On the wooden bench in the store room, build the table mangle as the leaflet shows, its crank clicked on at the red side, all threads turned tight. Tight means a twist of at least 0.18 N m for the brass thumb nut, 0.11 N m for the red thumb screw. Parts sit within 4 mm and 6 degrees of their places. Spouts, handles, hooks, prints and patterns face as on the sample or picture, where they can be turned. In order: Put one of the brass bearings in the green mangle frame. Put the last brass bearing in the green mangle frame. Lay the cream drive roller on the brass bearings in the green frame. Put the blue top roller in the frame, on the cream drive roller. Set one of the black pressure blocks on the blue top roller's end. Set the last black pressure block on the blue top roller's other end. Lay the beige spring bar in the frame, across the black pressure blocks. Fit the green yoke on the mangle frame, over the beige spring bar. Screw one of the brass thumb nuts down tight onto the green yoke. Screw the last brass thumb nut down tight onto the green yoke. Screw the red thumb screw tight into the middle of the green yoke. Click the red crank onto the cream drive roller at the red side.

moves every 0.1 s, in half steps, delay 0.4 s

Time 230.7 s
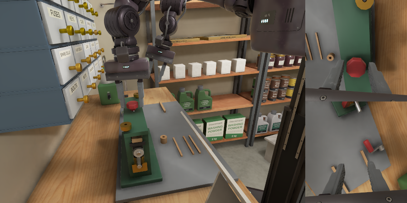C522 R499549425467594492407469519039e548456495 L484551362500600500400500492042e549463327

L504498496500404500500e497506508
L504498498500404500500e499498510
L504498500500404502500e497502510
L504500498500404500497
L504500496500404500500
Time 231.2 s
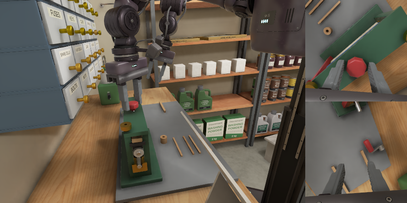C522 R499549425467594492407469519039e548456495 L484551362500600500448501415042e549463327

L504500496500410500500
L504498496500446500497
L506498499500482500500
L504498498500498500497
hold
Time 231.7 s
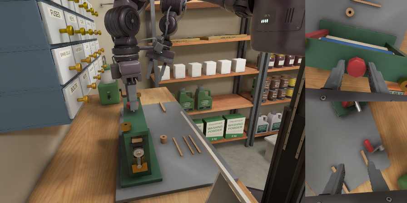C522 R499549425467594492407469519039e548456495 L484551362500600500536500407039e548465327

L504498498500500500497
hold
hold
L504498498500546500500e503488506
L504498498500592500500
L504498498500606500500
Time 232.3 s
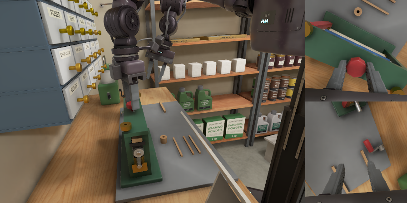C522 R499549425467594492407469519039e548456495 L484551362501600500551500414034e548467327

L504498498500606500500
L504498498500606500500e505478513
L504498498500606500500
L504498496500606500500
L504498496500608500500
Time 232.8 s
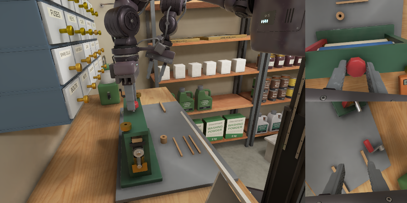C522 R499549425467594492407469519039e548456495 L484551362500600500488500401034e549463327

L504498496500606500500e499498510
L504498496500606500500e497506506
L504498496500606500500e497506506
L504498496500606500500e497504510
L504498496500606500500e495506513
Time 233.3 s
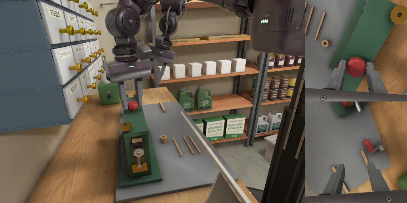C522 R499549425467594492407469519039e548456495 L484551362500600500408500460034e550457330

L504498496500600500500e495508512
L504498496500560500500
L504498496500520500500
hold
hold
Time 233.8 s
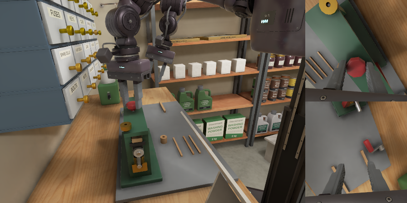C522 R499549425467594492407469519039e548456495 L484551362500600500418500557034e550457329

L504498498498526500500
L504498498498552500508e497508510
L504498498500560500500
L504498496500556498500e497508508
L504498498500536500500
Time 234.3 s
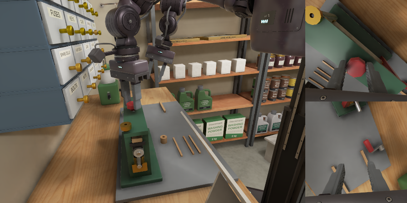C522 R499549425467594492407469519039e548456495 L484551362500600500435500576034e550456330

L504498498500504500500
L504498498500460500500
L504500498500422500500
L502500496500406500500
L504500498500404500500
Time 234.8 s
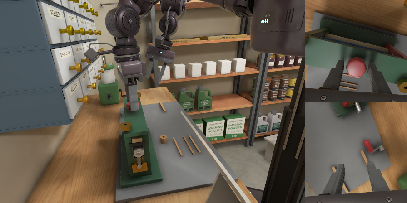C522 R499549425467594492407469519039e548456495 L485551362500600500469500595042e550457329

L504498498500404500500e496520500
L504498498500404500500e497510506
L504498498500404500500e497506510
L504500498500404500500e497506510
L504500498500404500500e497506510
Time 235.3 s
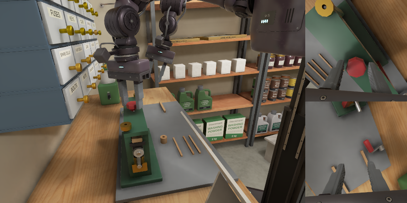C522 R499549425467594492407469519039e548456495 L484551362500600500407500537042e549463327

L504498498500402500500e499502508
L504498498500404500500e499502508
L504498496500404500500e497506508
L504498496500404500500e497506508
L504500498500404500500e499502508
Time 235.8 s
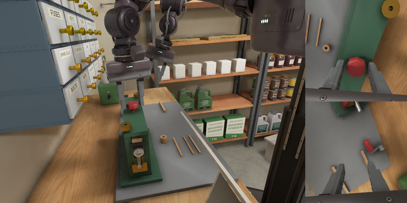C522 R499549425467594492407469519039e548456495 L485551362500600500410500456042e549463327

L504500498500404500500
L504498498500402502497e496516502
L504498496500402500500
L504498498500412500500
L504500498500446500500
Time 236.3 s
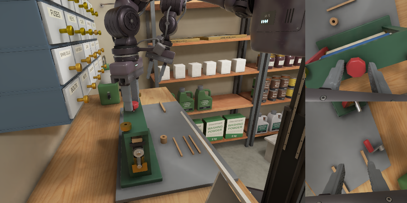C522 R499549425467594492407469519039e548456495 L485551362500600500481500402042e549462328

L504500498500482500500
L504498498500498500497
L504498498
L504498498500500500497
hold
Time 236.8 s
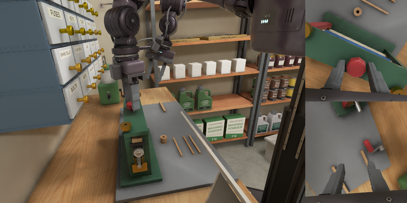C522 R499549425467594492407469519039e548456495 L484551362500600500550500414039e548467326

L504500498500500500497
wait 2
L504500498500546500500
L504500498500592500500e503480510
L504500498500606500500
L504500498500606500500
